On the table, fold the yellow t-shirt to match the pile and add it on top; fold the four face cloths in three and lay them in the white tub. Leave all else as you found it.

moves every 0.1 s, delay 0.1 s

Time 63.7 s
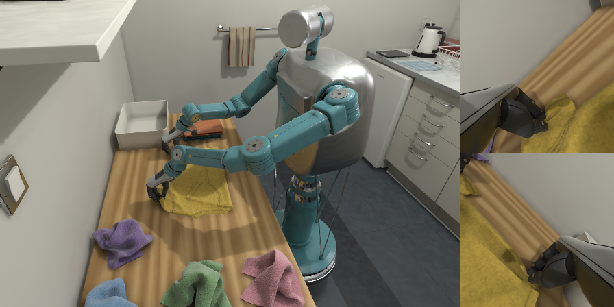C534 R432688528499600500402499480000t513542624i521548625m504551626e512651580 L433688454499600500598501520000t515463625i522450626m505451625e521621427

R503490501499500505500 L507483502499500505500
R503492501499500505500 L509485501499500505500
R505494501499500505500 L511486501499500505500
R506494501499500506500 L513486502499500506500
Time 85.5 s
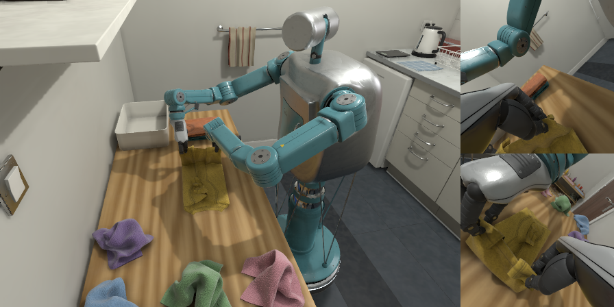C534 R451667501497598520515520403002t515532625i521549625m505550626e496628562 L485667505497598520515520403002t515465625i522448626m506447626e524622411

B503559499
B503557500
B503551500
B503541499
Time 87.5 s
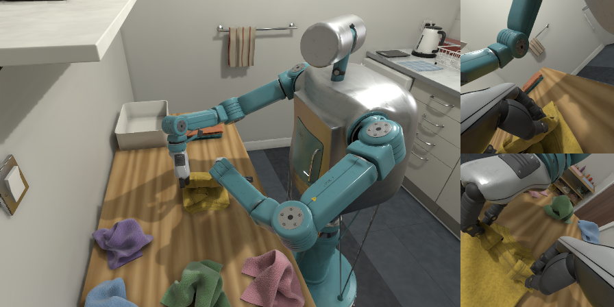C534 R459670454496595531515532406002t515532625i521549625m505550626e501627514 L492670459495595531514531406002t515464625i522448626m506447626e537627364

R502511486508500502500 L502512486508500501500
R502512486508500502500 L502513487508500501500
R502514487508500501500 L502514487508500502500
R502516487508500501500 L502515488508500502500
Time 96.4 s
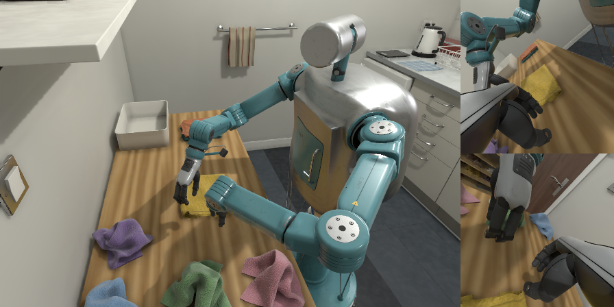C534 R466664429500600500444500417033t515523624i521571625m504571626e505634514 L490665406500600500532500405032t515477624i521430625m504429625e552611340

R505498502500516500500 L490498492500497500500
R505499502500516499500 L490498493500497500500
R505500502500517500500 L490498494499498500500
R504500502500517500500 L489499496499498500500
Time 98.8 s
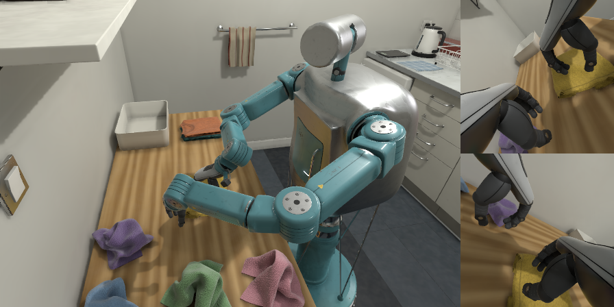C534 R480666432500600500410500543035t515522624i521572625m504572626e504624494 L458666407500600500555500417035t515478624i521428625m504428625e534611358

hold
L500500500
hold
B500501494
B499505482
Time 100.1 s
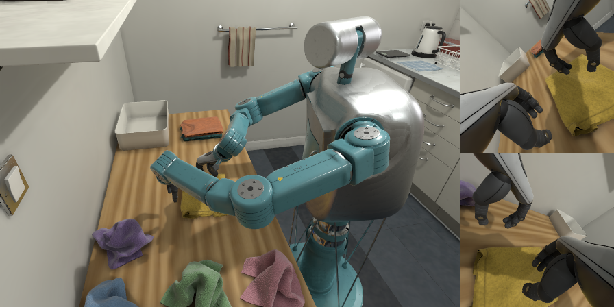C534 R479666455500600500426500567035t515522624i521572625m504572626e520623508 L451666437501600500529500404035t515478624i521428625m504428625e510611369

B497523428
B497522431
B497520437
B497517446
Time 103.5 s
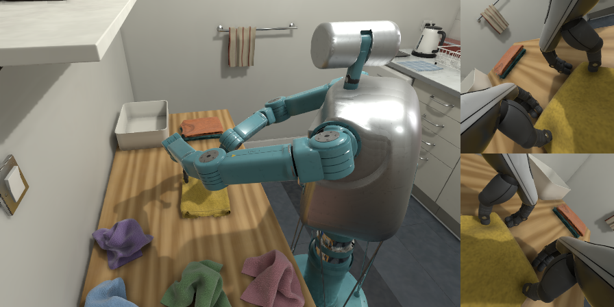C534 R489686487505599489460512591035t515522624i521572625m504572626e549628520 L456686483499599488490488401035t515479625i521428625m504428625e489618407

R501503500 L500503499
R501503500
R500503500 L499502500
R500503500 L500502500t500500499
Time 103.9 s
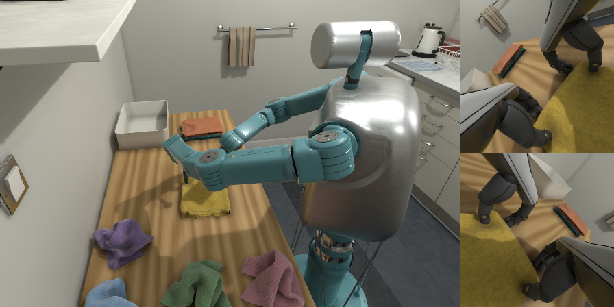C534 R489688487505599489460512591035t515522624i521572625m504572626e549629520 L456687483499599488490488401035t515479625i521428625m504428625e489619407

R500502500 L500502500
L500502499
R500501500 L500502500
hold
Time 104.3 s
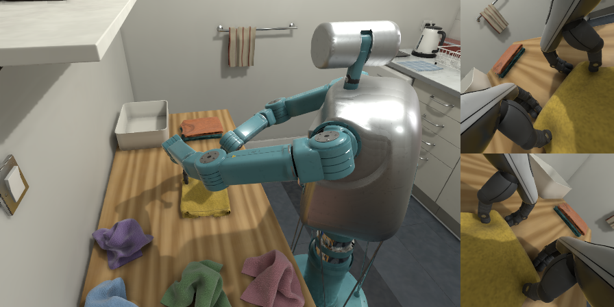C534 R489688487505599489460512591035t515522624i521572625m504572626e550629520 L456688483499599488490488401035t515479624i521428625m504428625e489619407

hold
R500501500
Lt501499501
Rt500505500i500496500m500494499 Lt500496501i500504500m500505500
hold
Rt500505500i500496500m500495500 Lt500495500i500504500m500506500
Rt500505500i500496500m500496500 Lt500494500i500504500m500506500
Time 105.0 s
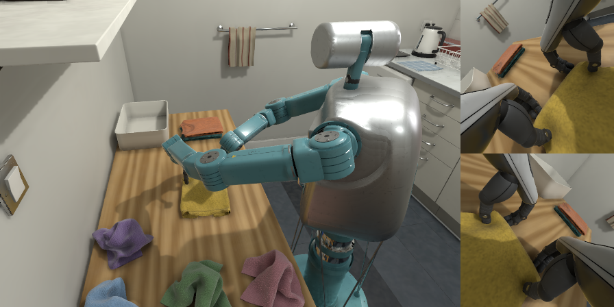C534 R489688487505599489460512591029t515524624i521569625m504568625e550629520 L456688482499599488490488401030t515477625i521431625m504431626e489619407

R499502500t500505500i500496500m500496500 L500502500t500494500i500504500m500505500
Rt500505500i500496500m500495500 Lt500493499i500505500m500506499
Rt500506499i500496500m500495500 Lt500493499i500505500m500506500
R500503501t500507499i500496500m500495500 Lt500493499i500505500m500505500
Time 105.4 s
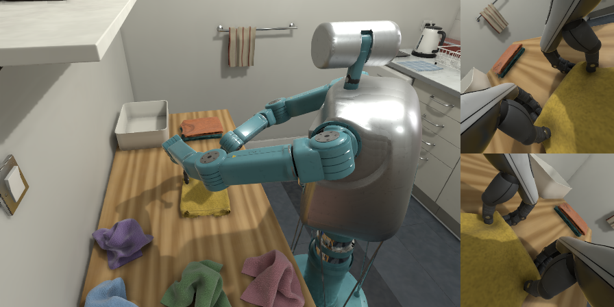C534 R489688486505599488460512591022t515527625i521564625m504563625e549629520 L456688482499599488490488401022t515473625i521436625m504438625e489619407

Ri500496500m500495500 Lt500498500i500505500m500505500
R500502501t500501500i500495500m500495500 Li500506500m500506500
Ri500495500m500495500 L499503500i500506499m500506499
Ri500495500m500495500 Lt500498499i500507499m500506499
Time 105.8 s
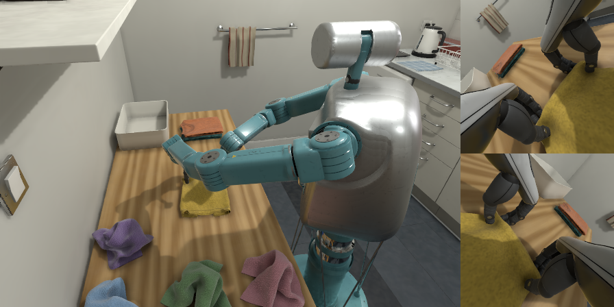C534 R489688486504599488460513591014t515529625i521560625m504557625e550629520 L456688482499599488490488401015t515472625i521441626m504443626e489619407

Ri500494500m500495500 Li500506500m500506499
Ri500494500m500494500 L500502500i500505500m500506500
R500503500i500493499m500494499 Li500506499m500505499
Ri500492498m500495499 Lt500496500i500506499m500502500
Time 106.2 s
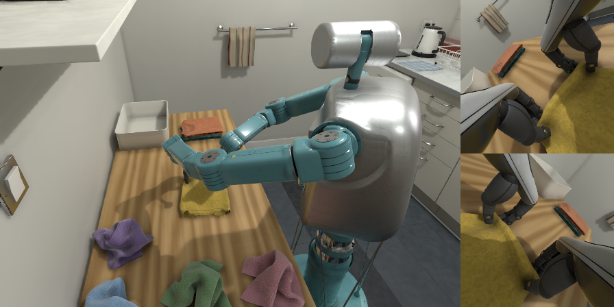C534 R489688487504599488460512591011t515528625i521555626m504552626e550629520 L456688483499599488490488401010t515473625i521447626m504450626e489619408

Rt500511498m500496498 Lt501481495i499511496m500505497
R500502500t502527491i498485493m501492495 Lt503466487i497519490m501510494
Rt504540482i497476487m501487492 Lt505456479i496526485m501514491
Rt505543479i497474485m501486491 Li496524486m501514492
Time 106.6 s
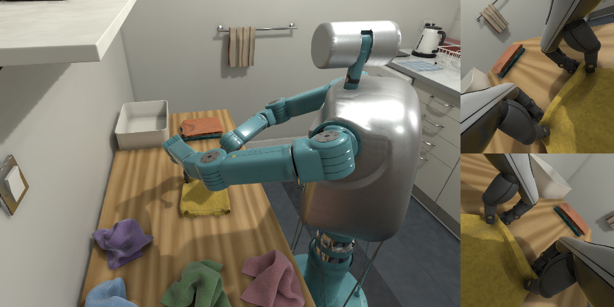C534 R489688486504599488460512591005t515529625i521550625m504549626e549629520 L456688483499599488490488401004t515470624i522452625m504452625e489619408

Lt505459480
Rm501484491 Lt505459480i496526486m501515492
Ri497474485 L499503499t505458479i496526485
Rt505542479i497473485m502483491 Li496527485
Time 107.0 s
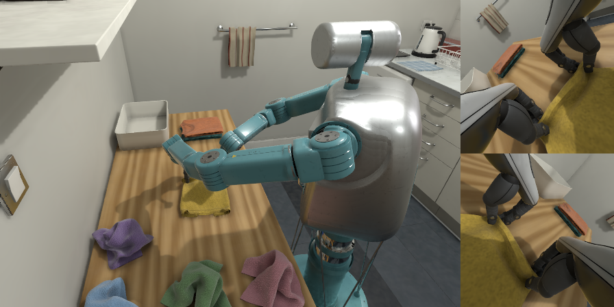C534 R489688486504599488460512591003t515531624i521549625m504550626e549629520 L456688483499599488490488401002t515469624i521452625m504452625e489619408

L499502499t506456478i496527484
Rt506543479
R501503500t506544478i496473484
hold
hold
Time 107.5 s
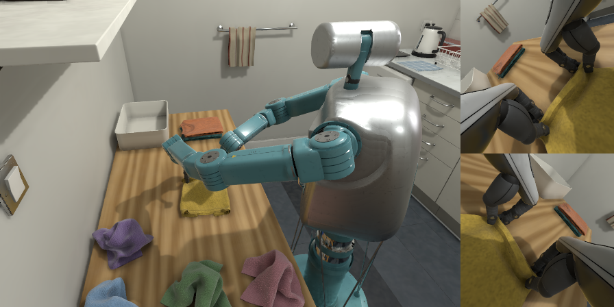C534 R489688486504599488460512591003t515531625i522548625m503549627e549629520 L456688483499599488490488401002t515469624i521452625m503453625e489619408

hold
hold
L499503499
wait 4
R500496501501500499500 L500497499501501500500
R500490501502501500500 L500491498
R500483500503501500500 L499483498502501500500
R501477499503501500500 L499478498503501500500
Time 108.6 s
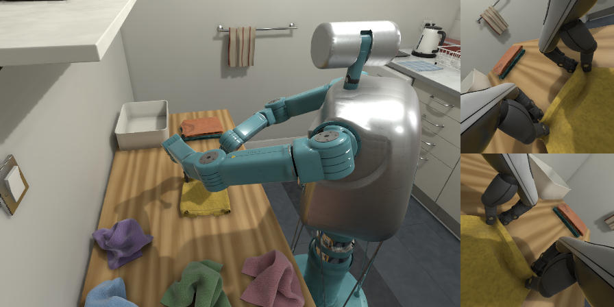C534 R489686487505599490460511591003t515531625i522548625m503549627e549628520 L456686482499599489489488401002t515469624i521452625m503453625e488619406

R501475499504501501500 L500475497504501500500
R500475498505500502500 L500476496505500499500
R500475497505499502500e492482500 L500475495506500499500
R500476496505499502500e490477500 L500475495506500499500
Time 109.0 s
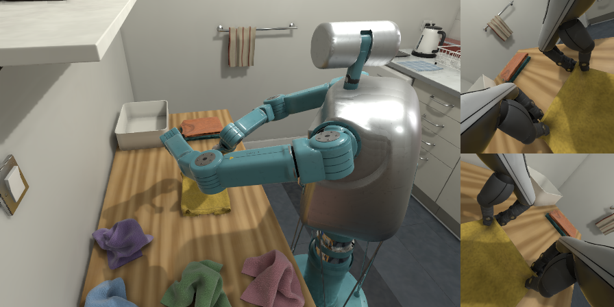C534 R489676486503600495461505592003t515531625i522548625m503549627e547624519 L456676481499600494488494401001t515469624i521452625m503453625e486616400

R500476495505500502500e490475498 L499475495506499499500
R500476494505500502500e491476496 L500476494505499499500
R501475494505499502500e493479495 L500476494505499499500
R501476494505499502500e494480494 L500475494506500499500
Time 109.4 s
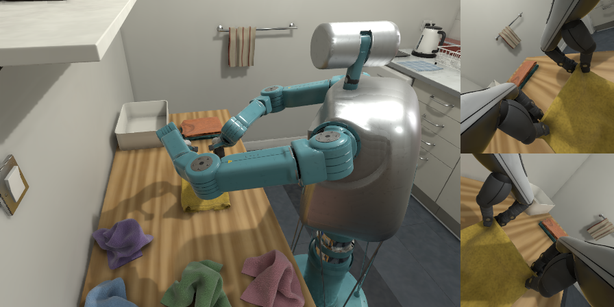C534 R489665485499600503460497592003t515531625i522549625m503549627e543614518 L456666479500600503489503401001t515469624i521452625m503453625e485613392

R501475494505499502500e494480494 L500475494506500499500
R501475495505499502500e494476495 L501475493505499499500
R502474495504499502500e495471495 L502474493505498500500
R502473495504499502500e496468494 L502473493505498500500
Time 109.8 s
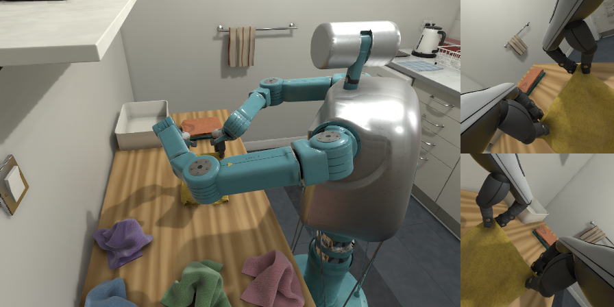C534 R489655483496599510459489591003t515531624i522549625m503550627e540605516 L457655477501599511490511401001t515469624i521452625m503453625e484610385

R502473495505499502500e497468493 L502473493505499499500
R502473494505498501500e498469492 L502474493504499499500
R502474494504498502500m503483489e499471492 L502475493504499499500
R503476495504499502500e501473493 L502476493505499499500
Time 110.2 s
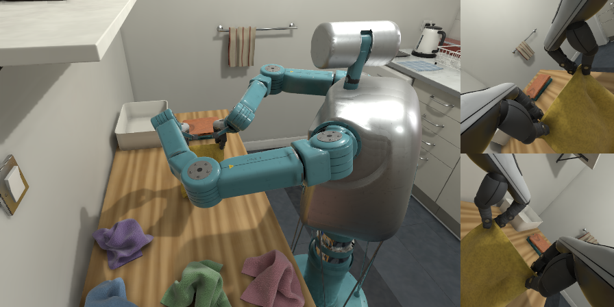C534 R490643481493598517457482589003t515531624i522549625m503550627e539591513 L458643474501598518492518402001t515469624i521452625m503453626e484607379

R503479497504499502500e501477492 L503479495505499499500
R502481498504498502500e502480495 L502481496505498500500
R502485501504494502500e503485502 L503485498505494500500
R502487504503491502500e505486510 L504487499504491500500
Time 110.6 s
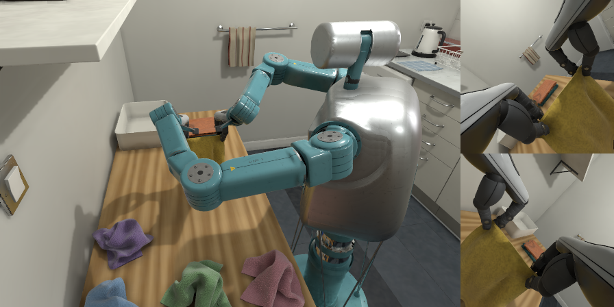C534 R491634479489597522456475586003t515531624i522549625m503550627e539581510 L459634472501597525494525403001t515469624i521452625m503453626e484605374

R502488507503489502500 L505489499503489500500
R503489510503489502500 L506490500503489500500
R503489513502489502500 L507490500503489501500e503491487
R503491515502489502500e512483522 L508491500503489501500e502489490
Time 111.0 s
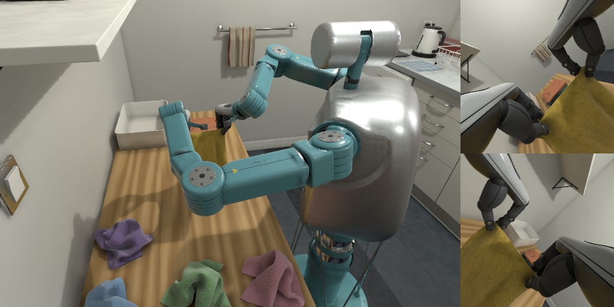C534 R492628482483595525445470578003t516532624i522549625m503550627e542576516 L461628472497595530509530405001t515469624i521452625m503453626e485602368

R502492516502489502500e514479520 L509491501503489500500e502493491
R502492516503488501500e515483522 L509492501503488500500
R502492516502488502500e515489523 L509494501504488500500
R503494515502489502500e515492523 L510494502504489501500
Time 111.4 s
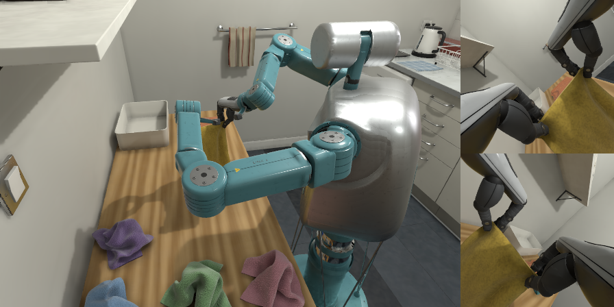C534 R492625489476594524433466566003t516532624i522549625m503550627e548569525 L464625472490594533524534409001t514469624i521452625m503452626e486599364

R502495514502489502500 L510495502503489501500
R501495514502489502500 L509495502502488501500
R502495514501489503500 L510496502502488501500
R502496513501489503500 L511496503502489501500
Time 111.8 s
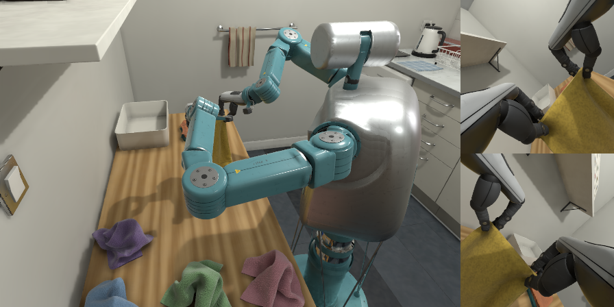C534 R493622495469592522424462553002t517532624i522550625m503549627e554566535 L468622473483592535539539416001t514469624i521452625m503452626e486600364

R501496513501488502500 L511496504502489501500
R501496513501488502500 L510497504502488502500
R502496514501489502500 L511497505502488502500
R501497513501489503500e523502523 L512497505502489502500
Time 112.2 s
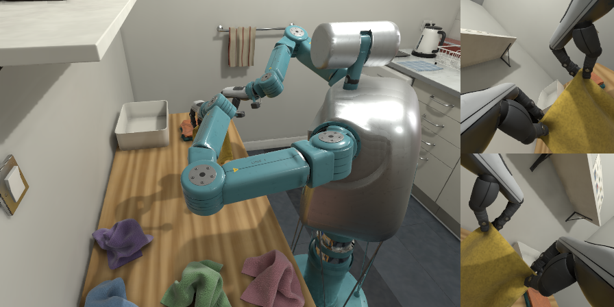C534 R493620500462591518418458538002t518532624i522550626m503549627e563566546 L472621475475591534552542425001t513469624i521452625m503452626e485601368

R500497513501488503500e524502521 L512497505502489502500
R501498513501489502500e524505521 L512498505502489501500
R501499511500491502500e520505516 L510499505502491501500t507457479
R501500507500494501500 L507500504501494501500
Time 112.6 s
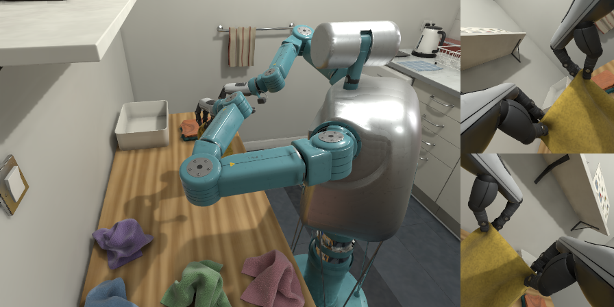C534 R493619505457589513414455523002t518533624i522550626m503549627e572567554 L477619477468589533562546436001t513468624i521452625m503452626e484602377

R500500503500497501500 L503500501
L501500500500498500500
R500500501500500500500 Lt508457478
L500500500500500500500
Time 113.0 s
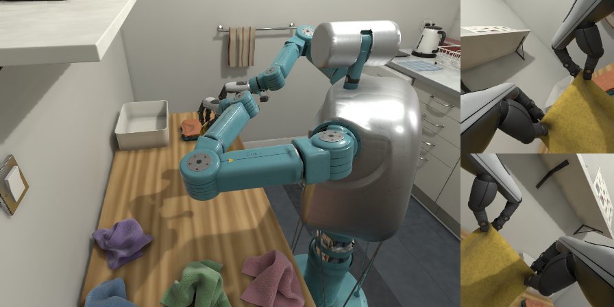C534 R494619507455589510413454519002t519533624i522550626m503549626e576568557 L479619478465588532566547441001t513468624i521452625m503451626e483603381

hold
hold
hold
R500500500
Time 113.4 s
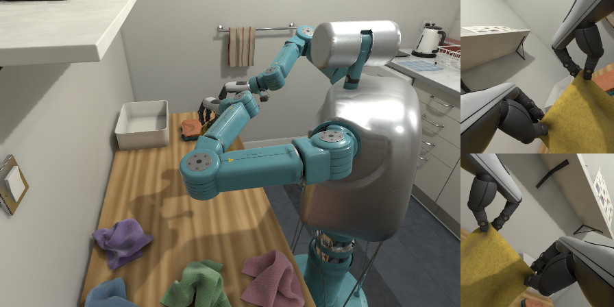C534 R494619507455589510413454519002t519533624i522550626m503549626e576568557 L479619478465588532566547441001t513468624i521452625m503451626e483603381

R499500499
hold
hold
hold
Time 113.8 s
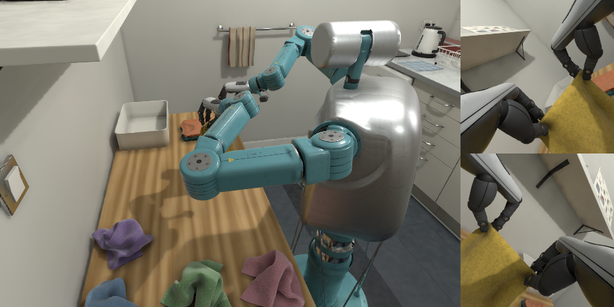C534 R493619507455589510413454519002t519533624i522550626m503549626e576568557 L479619478465588531566547441001t513468624i521452625m503451626e483603381

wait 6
B501497502
B502492504
B503486507
B505480511
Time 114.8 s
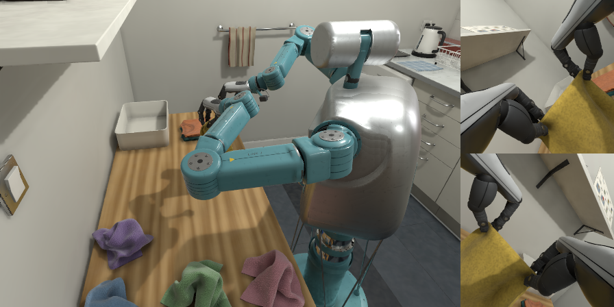C534 R493619508455589510413454518002t519533624i522550626m503549626e575568558 L479619479465588531566547441001t513468624i521452625m503451626e484603382

R500500501 B506474514
B508468517
B509463520
B510458522
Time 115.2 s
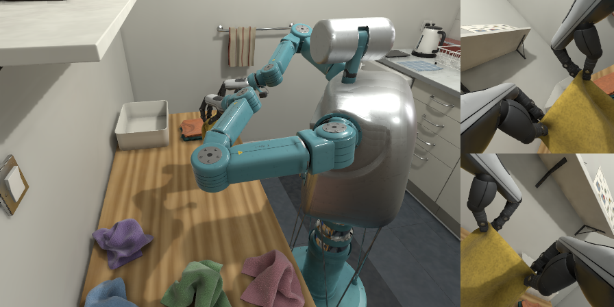C534 R493619516454589508412454514002t519533624i522551626m503549626e573568568 L480619485463588530569547445001t512468624i521452625m503451626e489603388

B511453524
B513449527
B514445530
B515442531
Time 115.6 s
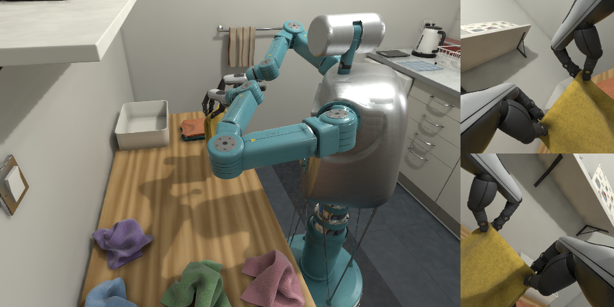C534 R491619529454589504412454507002t519533624i522551626m503548626e567568586 L481619497461588527573547450001t512468624i521452625m503451626e497603400

B516439533
B517436534
B517434535
B518433536
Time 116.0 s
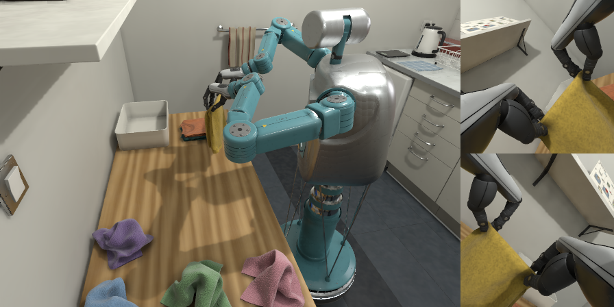C534 R487619545454589499411454498002t519533624i522551626m503548626e557568610 L480619513459588523578547458001t512468624i521452625m503451626e506603418

B518432537
B518431537
B518431537
B518431536
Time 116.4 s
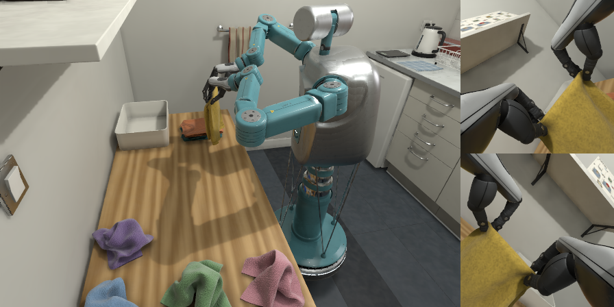C534 R482619562454589494412454487001t520533624i522551626m503548626e544568634 L478619529456588518582547467001t511468624i521453625m503451627e515603438

B517433536
B517434535
Ri495470483 B517436534
B516439533
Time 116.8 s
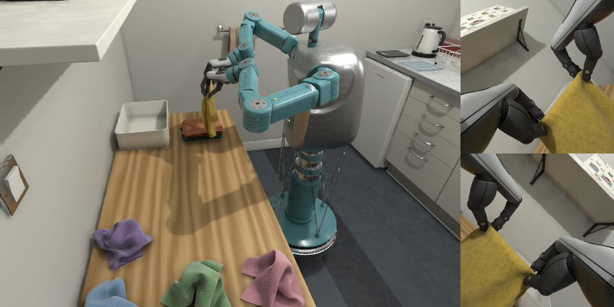C534 R474619578455589489414454478001t520533624i522551626m503548626e528568657 L474619545455588513585547476001t511468624i521453625m503451627e521603459

Rm502485491 B515442531
B514446529
B512450527
B511454524
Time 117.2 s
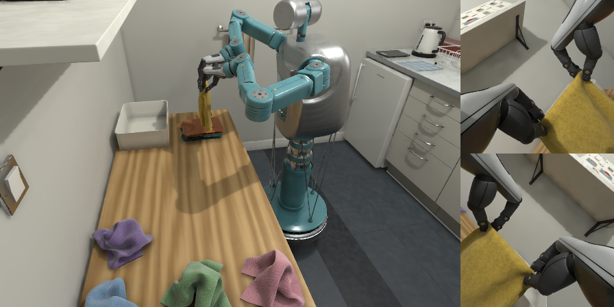C534 R466619591456589485417454470001t520533624i522551626m504547626e511568675 L469619559454588508587547485001t511468624i521453625m503451627e524603477

B510458522
B509464520
B508469517
B506474513
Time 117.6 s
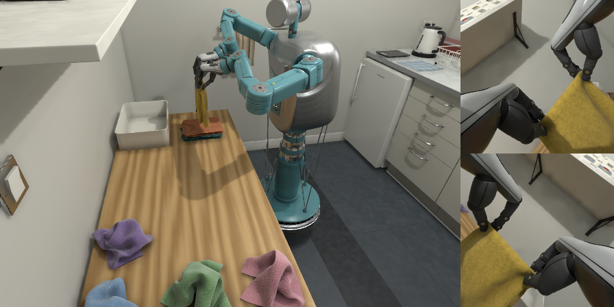C534 R460619600458589482419454464001t521533624i522551626m504547626e499568687 L465619568453588505588547490001t511468624i521453625m503451627e525603490

B505480510
B503487507
B502493504
hold
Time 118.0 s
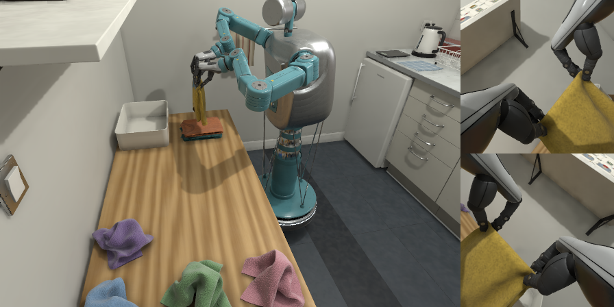C534 R457619604458589481420454462001t521533624i522551626m504547626e492568693 L463619571453588504588547493001t511468624i521453625m503451627e525603497

hold
hold
hold
hold
